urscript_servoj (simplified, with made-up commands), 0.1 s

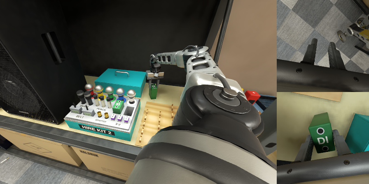R joints 95 83 -116 53 -76 73 17, 330 -678 916, 0 0 -100, 75 66 0, 42. L joints 91 115 -81 127 -77 86 -31, 262 421 1051, 19 -18 -97, -69 -73 0, 26. Torso joints 454. Base. Head -58 37. Camera 86 -74 1342, 42 -68 -60, -85 -53 0
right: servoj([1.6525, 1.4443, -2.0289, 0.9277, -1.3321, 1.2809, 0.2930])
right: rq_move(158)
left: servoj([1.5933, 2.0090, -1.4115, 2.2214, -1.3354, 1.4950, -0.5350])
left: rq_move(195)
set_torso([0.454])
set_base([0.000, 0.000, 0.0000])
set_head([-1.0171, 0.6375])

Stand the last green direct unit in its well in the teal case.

right: servoj([1.6584, 1.4477, -2.0253, 0.9316, -1.3388, 1.2874, 0.2952])
right: rq_move(182)
set_base([0.000, 0.000, -0.0001])
set_head([-1.0147, 0.6374])
